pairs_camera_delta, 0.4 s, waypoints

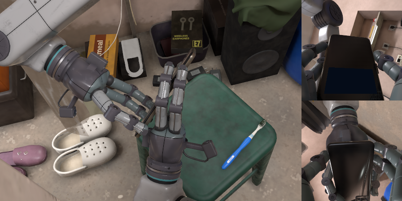R -12 30 582, 83 56 3, 14 -25 96, 70, tips 0 -45 146, 12 42 147, -12 42 147. L 44 -46 555, 14 -97 -18, 20 -15 97, 66, tips 0 44 144, 12 -48 146, -12 -30 146. Camera 1322, -10 -48 -87

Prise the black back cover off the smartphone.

R: position x=+0 y=+0 z=+0 rotation rx=+0.1 ry=-0.7 rz=-0.2 grip=-15 thumb thumb_x=+0 thumb_y=+27 thumb_z=-5 index index_x=+0 index_y=-24 index_z=-4 middle middle_x=+0 middle_y=-24 middle_z=-4 | L: position x=+0 y=+0 z=+0 rotation rx=+0.2 ry=-0.1 rz=+0.0 grip=+38 thumb thumb_x=+0 thumb_y=+15 thumb_z=+1 index index_x=+0 index_y=-15 index_z=+0 middle middle_x=+0 middle_y=-29 middle_z=+0
